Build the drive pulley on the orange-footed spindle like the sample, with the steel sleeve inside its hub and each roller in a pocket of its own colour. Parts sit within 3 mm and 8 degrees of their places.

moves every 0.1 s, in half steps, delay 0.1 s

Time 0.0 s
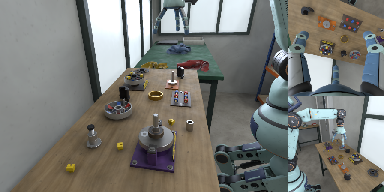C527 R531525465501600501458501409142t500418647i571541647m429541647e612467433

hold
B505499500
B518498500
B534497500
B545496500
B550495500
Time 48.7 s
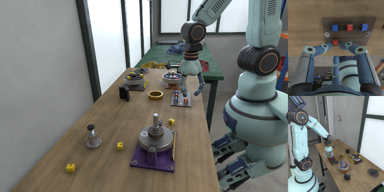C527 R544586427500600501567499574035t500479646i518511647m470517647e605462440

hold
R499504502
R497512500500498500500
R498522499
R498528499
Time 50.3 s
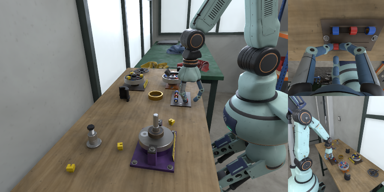C527 R544593427500600500566500575030t500483646i516509647m470517647e599463439

hold
Ri497498499
Rt500501500i497497498
Rt500502500i496497498
Ri496497498
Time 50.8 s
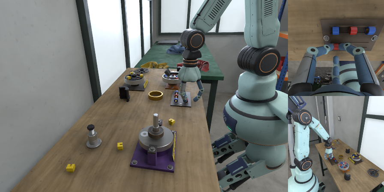C527 R544593427500600500566500575028t500484647i514508647m470517647e599463439

Rt500503500i496497498
Rt500503499
R500498500i497497499
R500488500t500503498i498496499
R500472500
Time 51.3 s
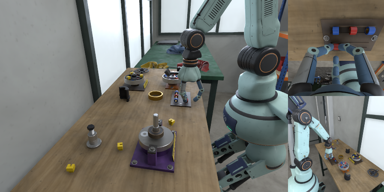C527 R544592427500600500566500575027t500485647i513508646m470517647e599463439

R500448507500496500500
R498428516500488500500
R496420539500472500500
R493426562500456500500
R491450586500440500500
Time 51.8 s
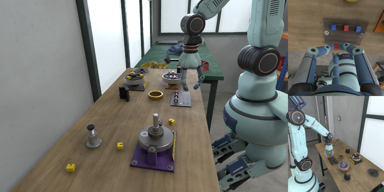C527 R543577431500600500557500582027t500485647i513508647m470517647e612461441

R488472603500428500500
R486490612500420500500
R488500613500418500500
R488502616502418501500
R488502616502420501500
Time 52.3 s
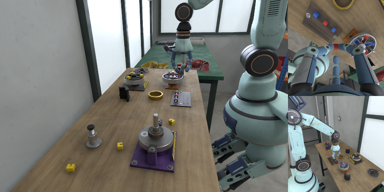C527 R541570458501600498495502600027t500485647i513508647m470517647e611461437

R489502612503422500500
R488506606503426500500
R491518586503440500500
R494530565503454500500
R495532536503474500500
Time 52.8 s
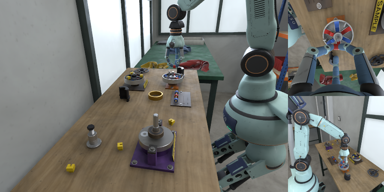C527 R538571487502600498433502574027t500485647i513508647m470517647e597464442

R498526516503488500500
R499514504
hold
hold
R501504498500506503500
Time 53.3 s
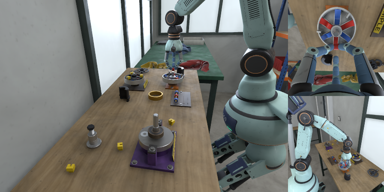C527 R538576492502600500423502564027t500485647i513508647m470517647e593465446

R503510500500510503500
R503518500502508501500
R503526500500506500500
R501528498
R500526500
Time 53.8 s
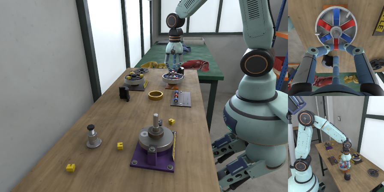C527 R538580492501600500427501569027t500485647i513508647m470517647e592466447

R500520500
R500512500
R500506500
hold
hold
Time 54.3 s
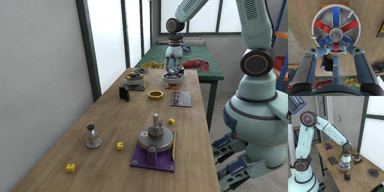C527 R538584491501600500428501569027t500485647i514507647m470517647e590466448

Rt500496499i503502500
hold
Rt500496499
Rt500495500i503502500
Rt500497501
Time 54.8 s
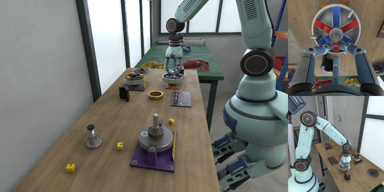C527 R538585492501600500428501569032t500481646i516509647m470517647e590467448

Rt500499501
hold
hold
hold
R500486500
R500470500
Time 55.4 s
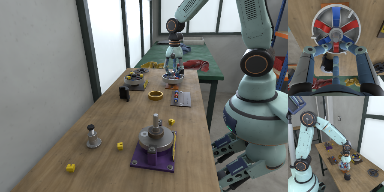C527 R538584492501600500428501569035t500479646i518510647m470517647e590466448

R500452497500498500500
R500442490500492500500
R498450473500476500500
R495470454500458500500
R493488430500438500500
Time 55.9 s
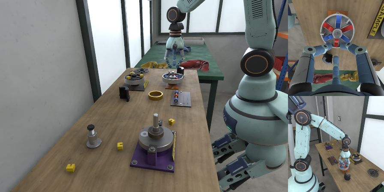C527 R538572487500600500419500559035t500479646i518510647m470517647e596464443

R491496408500420500500
R488500399499412502500
R489506394499408502500
R491522396498406499500
R490536397498408499500
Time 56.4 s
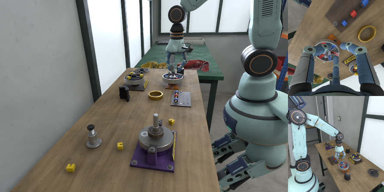C527 R535572462500600501401500485035t500479646i518510647m470517647e605462438

R489552404497416500500
R491560418497428500500
R496550442497448500500
R496532465499468502500
R499514484499486502500
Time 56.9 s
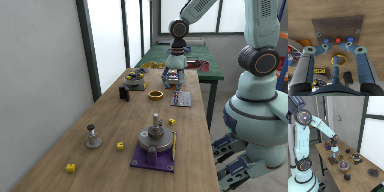C527 R532585441500600500431501428035t500479646i518510647m470517647e598464439

hold
hold
hold
R501506498
R503514500500498500500
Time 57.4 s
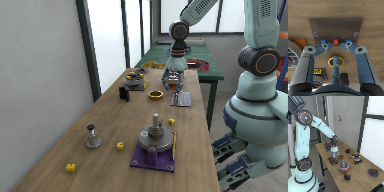C527 R532586439500600500433500425035t500479646i518510647m470517647e597464439

R502524501
R502530501
R500524500
R500516500
hold
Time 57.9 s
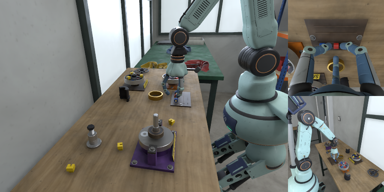C527 R533592439500600500434500425035t500479646i518510647m470517647e592465439

hold
R500500500
hold
Rt500505500i496498500
hold
Rt500505500i496498500
hold
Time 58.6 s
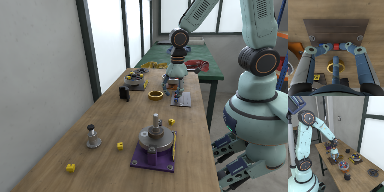C527 R533593439500600500434500425031t500482647i516509647m470517647e592465439

hold
Ri498498499
Rt500501500i497498499
Rt500502500i496497498
Ri496497498
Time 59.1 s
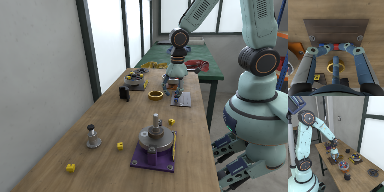C527 R533592439500600500434500425028t500484647i514508647m470517647e592465439

Ri496496498
Rt500502499
Ri496496498
Rt500502498
R500498500
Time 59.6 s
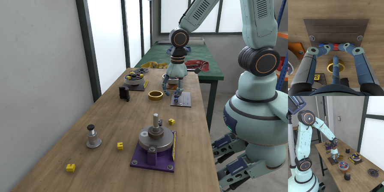C527 R533592439500600500434500425027t500484647i513508647m470517647e592465439

R500488500
R500472503500498500500
R498448513500494500500
R494430531500488500500
R489428562500478500500
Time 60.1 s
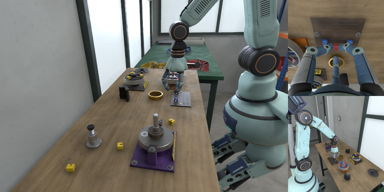C527 R533584441500600500437500423027t500484646i512507646m470517647e597464439

R486440589500466500500
R482466611501458498500
R480486623503454500500
R480500613503458500500
R484508591502466501500
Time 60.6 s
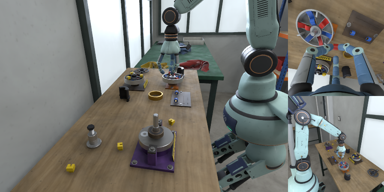C527 R528573468500600500467500406027t500484646i512507646m470517647e598464441

R491516558502478501500
R497520530503488500500
R499512512
hold
R500500500502500501500
